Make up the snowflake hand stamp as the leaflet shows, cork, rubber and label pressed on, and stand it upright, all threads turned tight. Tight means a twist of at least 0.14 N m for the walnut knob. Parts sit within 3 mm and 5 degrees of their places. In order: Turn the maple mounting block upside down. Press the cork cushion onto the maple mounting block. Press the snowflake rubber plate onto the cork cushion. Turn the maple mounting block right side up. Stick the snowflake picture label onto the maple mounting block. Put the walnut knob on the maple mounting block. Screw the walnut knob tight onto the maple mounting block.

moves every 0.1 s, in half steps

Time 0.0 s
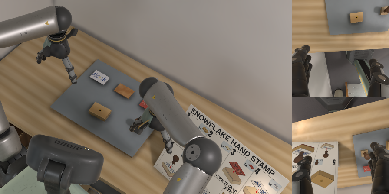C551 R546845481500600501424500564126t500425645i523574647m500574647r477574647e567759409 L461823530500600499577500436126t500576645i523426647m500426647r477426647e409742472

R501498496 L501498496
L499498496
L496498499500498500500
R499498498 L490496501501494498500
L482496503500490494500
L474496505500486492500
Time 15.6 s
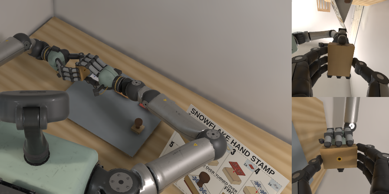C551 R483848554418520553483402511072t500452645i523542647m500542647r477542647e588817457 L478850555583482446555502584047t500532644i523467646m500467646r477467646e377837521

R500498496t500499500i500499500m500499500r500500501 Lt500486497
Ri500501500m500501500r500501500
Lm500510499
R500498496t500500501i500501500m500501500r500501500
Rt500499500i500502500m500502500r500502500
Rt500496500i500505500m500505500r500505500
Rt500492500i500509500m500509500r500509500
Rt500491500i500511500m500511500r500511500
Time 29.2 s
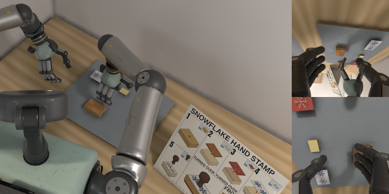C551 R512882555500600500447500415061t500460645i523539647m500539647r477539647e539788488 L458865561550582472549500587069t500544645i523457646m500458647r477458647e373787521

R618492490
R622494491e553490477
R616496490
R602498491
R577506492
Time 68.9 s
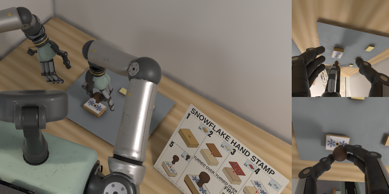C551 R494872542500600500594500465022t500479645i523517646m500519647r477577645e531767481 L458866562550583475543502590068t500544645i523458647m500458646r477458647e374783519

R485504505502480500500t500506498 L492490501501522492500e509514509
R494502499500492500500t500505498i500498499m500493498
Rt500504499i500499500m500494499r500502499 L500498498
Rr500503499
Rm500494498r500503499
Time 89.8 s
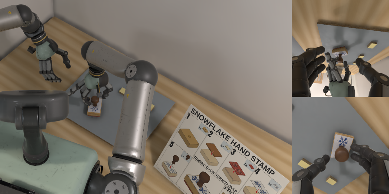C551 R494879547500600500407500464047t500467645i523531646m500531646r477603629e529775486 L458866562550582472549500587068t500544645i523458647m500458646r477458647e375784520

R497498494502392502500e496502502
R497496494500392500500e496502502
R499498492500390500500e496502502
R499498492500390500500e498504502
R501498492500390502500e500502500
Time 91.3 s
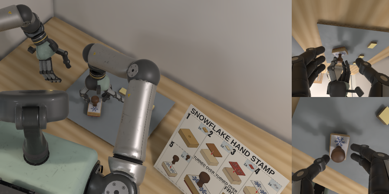C551 R495879544500600500596500527047t500467645i523531646m500531646r477603629e530772484 L458866562550582472549500587068t500544645i523458647m500458646r477458647e375784520

R506498499500400500500t500506500i500494500m500493500
R504498498502424500500t500510500i500491500m500490500
R502498498500464502500t500511500i500489500m500489500
R502498498t500502500i500499500m500498500
R504498498500500500500t500508497i500494498m500494498r500496503
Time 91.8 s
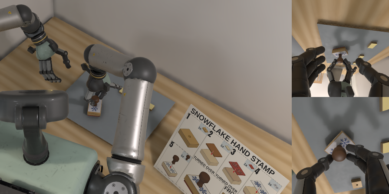C551 R495879545500600500569500573027t500476645i523521646m500520647r477603629e527769483 L458866562550582472549500587068t500544645i523458647m500458646r477458647e374784520

Rt500515494i500489496m500489496r500494505
Rt500520492i500485495m500485495r500494505
Rt500514495i500492497m500488496r500494505
R500500498t500511497i500494499r500494505
R500504498r500493505
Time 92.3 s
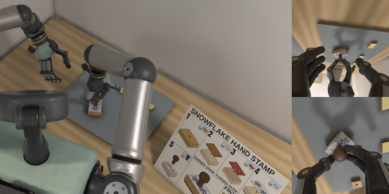C551 R495879545500600500569500572022t500480643i523516644m500519646r477594636e527769483 L458866562550582472549500587068t500544645i523458647m500458646r477458647e375784520

R500504496502516500500r500493504
R500504496502556500500t500514495i500493498m500488496r500495503
R498504498500590500500t500516494m500487496r500494503
R498502498498608500500t500517494i500492497m500486496r500493504
R498502498500618498500t500516494i500493497m500487496
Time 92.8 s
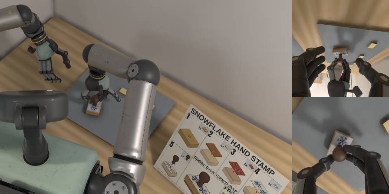C551 R494879544499600500597500524021t500479644i523514645m500518646r477584642e531773485 L458866562550582472549500587068t500544645i523458647m500458646r477458647e375784520

R498504500500620498500t500515495i500494498r500495502
R498504500500620500500m500488496
R500504502500620500500t500514495r500497501
R498502500498620500500i500494498m500489496
R498502500498618498500t500513496
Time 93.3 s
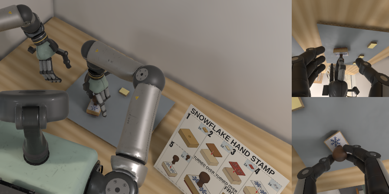C551 R493880545499600500573501432021t500479644i523515645m500518646r477579645e535783488 L458866562550582472549500587068t500544645i523458647m500458646r477458647e375784520

R500502502500618498500i500495499e495528510
R500502502500620500500m500489497e497520506
R500502500500618500500m500490497e491510505
R502502498498616500500t500513496e489506505
R504504498498618500500e494508503
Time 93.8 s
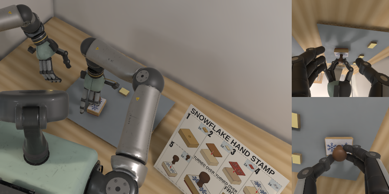C551 R493880546500600500462500408022t500479644i523515645m500518646r477578645e535786489 L458866562550582472549500587068t500544645i523458647m500458646r477458647e374784520

R506504501500618500500t500511496i500496498e496508504
R504502500500618500500m500491497e496508504
R504502498500616500500e498508504
R506502497500616500500t500511497e498504502
R504502496500618500500e500508502
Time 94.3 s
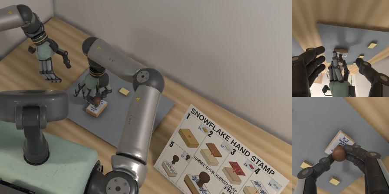C551 R495880547500600500400500492022t500479644i523515645m500518646r477578645e535786489 L458866562550582472549500587068t500544645i523458647m500458646r477458647e375784520

R505502494500616500500e502510502
R503504492500620500500e504510502
R501504492500616500500e504510502
R499502492500612502500e502506502
R499504492500610502500t500507497i500498499m500494498e500500500
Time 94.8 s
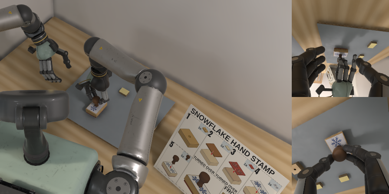C551 R496880547501600500438500578022t500479644i523515645m500518646r477578645e537787489 L458866562550582472549500587068t500544645i523458647m500458646r477458647e375784520

R497504490500606500500t500502500i500499500m500498500e500502500
R497504492500592500500t500499500i500500499m500500501e504512502
R497504494500552502500i500501500m500501500
R500502496500518502500t500499500
Rt500499500i500502500m500500499
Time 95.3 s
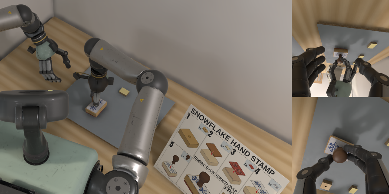C551 R496880545500600500506500600026t500477644i523516645m500521647r477578645e538788488 L458866562550582472549500587068t500544645i523458647m500458646r477458647e374784520

Rt500496500i500504500m500502499
Rt500492500i500510501m500508500r500510495
R500498498500482500500t500489500i500512501m500511500r500516491
R500498500500446500500t500491500i500510501m500508500r500516490
R500496502502418500500t500497500i500506501m500503500r500513491
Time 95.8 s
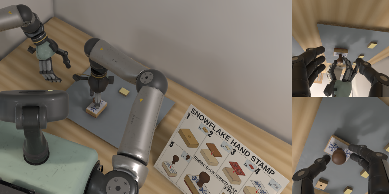C551 R496880546500600500488500599046t500467645i523528646m500530646r477592637e538787488 L458866562550582472549500587068t500544645i523458647m500458646r477458647e374784520

R500496502502402500500r500510493e482476496
R500496502500396500500r500507495
R498496500500396500500
R498496500500394502500i500501500r500501499e476474495
R498496500500396502500r500501499
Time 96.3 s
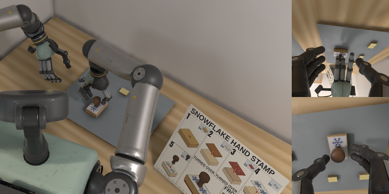C551 R495880547500600500412500547046t500467645i523530646m500531646r477601630e533780487 L458866562550582472549500587068t500544645i523458647m500458646r477458647e374784520

R496496500500396500500
R496498498500396500500
R496498496500394502500e484490498
R496498496502396502500e496500502
R497500494502394502500e498502502
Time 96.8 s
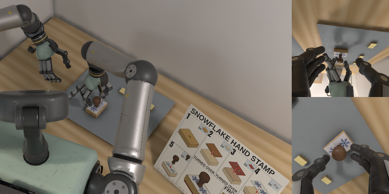C551 R493879547500600500412500452046t500467645i523531646m500531646r477601631e529775486 L458866562550582472549500587068t500544645i523458647m500458646r477458647e375784520

R499500494500396500500e496502502
R499498494500396500500t500503500i500497500m500498500e494502501
R497498494500402500500t500506500i500494500m500494500e498504502
R499498492500426500500t500509500i500491500m500491500
R501498494500462500500t500511500i500489500m500489500
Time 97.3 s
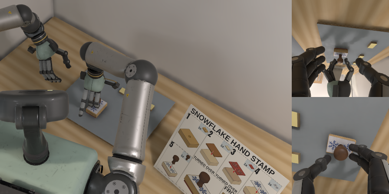C551 R493880546500600500481500402037t500471645i523526646m500526646r477601631e529774486 L458866562550582472549500587068t500544645i523458647m500458646r477458647e375784520

Rt500502500i500498500m500499500r500501499
R502498498t500509497i500493498m500494498r500499501
Rt500515494i500489496m500488496r500496503
Rt500521492i500483495m500483495r500494505
Rt500515495i500489497m500488497r500493505
